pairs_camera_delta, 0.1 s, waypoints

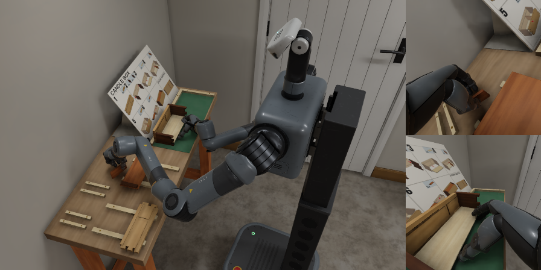R -96 -30 1669, -61 41 67, 22 -73 65, 90, tips 16 -7 124, 28 100 125, 6 100 125, -13 41 67. L -355 126 1495, 4 72 69, 77 43 -48, 19, tips 17 -29 124, 25 -64 125, 6 -64 125, -13 -40 67. Base. Camera 1162, -3 -72 -70

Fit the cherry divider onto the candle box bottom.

R: position x=-4 y=-1 z=+2 thumb thumb_x=+0 thumb_y=+0 thumb_z=+0 index index_x=+0 index_y=+0 index_z=+0 middle middle_x=+0 middle_y=+0 middle_z=+0 ring ring_x=+0 ring_y=+0 ring_z=+0 | L: position x=+0 y=+0 z=+0 grip=-13 thumb thumb_x=+0 thumb_y=-7 thumb_z=+0 index index_x=+0 index_y=+6 index_z=+0 middle middle_x=+0 middle_y=+7 middle_z=+0 ring ring_x=+0 ring_y=+0 ring_z=+0 | base forward=+0 left=+0 turn_left=+0.1
